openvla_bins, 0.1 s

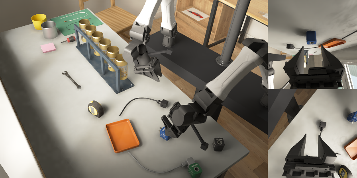R 120 -57 1239, 34 80 50, -37 60 -71, 40. L 156 170 1081, -55 22 81, -62 54 -57, 58. Camera 1696, 1 -72 -69

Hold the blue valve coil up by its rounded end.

127 141 128 127 133 130 136 127 128 128 128 128 129 194
